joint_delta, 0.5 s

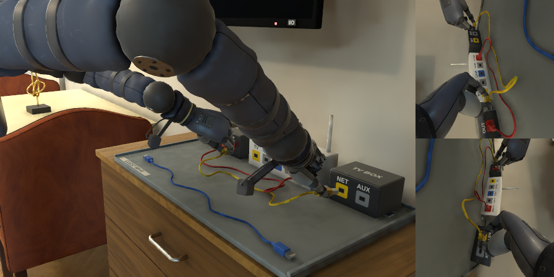R joints 107 71 -140 93 49 2 -13, 604 -430 919, 64 -30 -71, 46 89 3, 3, tips 15 34 124, 16 59 125, 7 45 63, -10 43 56, -22 42 51. L joints 72 2 -95 81 18 -58 20, 610 -131 920, 65 26 -71, -40 92 -2, 2, tips 13 -35 124, 16 -58 125, 7 -45 63, -10 -43 56, -22 -42 51. Torso joints 716. Base. Camera -27 -876 1247, 59 75 -29, 79 -61 0

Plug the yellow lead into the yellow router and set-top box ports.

R491461473416186651778497t502513496i503487495m500500500r500500500l501499500 L514514480467557644407498t505487496i502512496m500500499r500500500l501501501 B500500500
